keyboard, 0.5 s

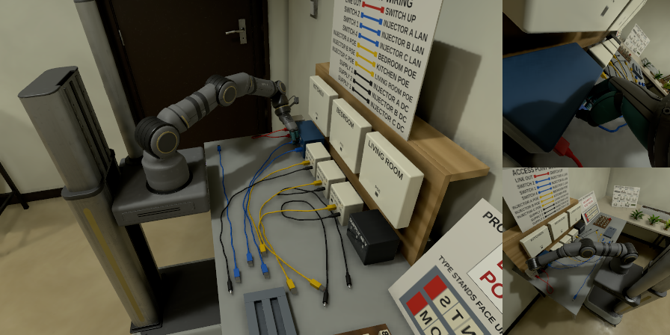R 129 663 1110, 12 99 2, 25 -1 -97, 8, tips 12 29 103, 19 50 105, 4 49 105. Base. Camera 1455, -4 58 82, 100 7 0

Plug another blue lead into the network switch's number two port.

> a3 s2 x8 thumb -1 0 0
